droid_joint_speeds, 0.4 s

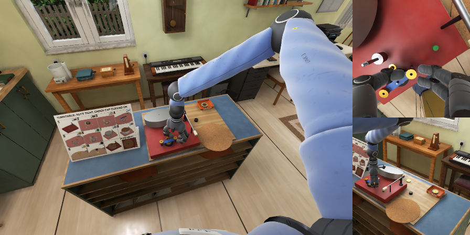R joints 101 23 -127 111 -54 -3 -65, 662 -69 951, 1 3 -100, -51 -86 -4, 28, tips 0 -26 158, 15 24 161, -15 24 160. Torso joints 871. Base. Head -7 46. Camera 138 -15 1688, 69 -8 -72, -12 -99 0

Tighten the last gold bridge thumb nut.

[0.15, -0.10, -0.24, 0.01, 0.25, 0.08, -1.80, 0.82, 0.000, 0.000, 0.000, 0.000, 0.000, 0.000, 0.000, 0.000, 0.000, 0.001, 0.000, 0.000, 0.000, 0.00, 0.00]
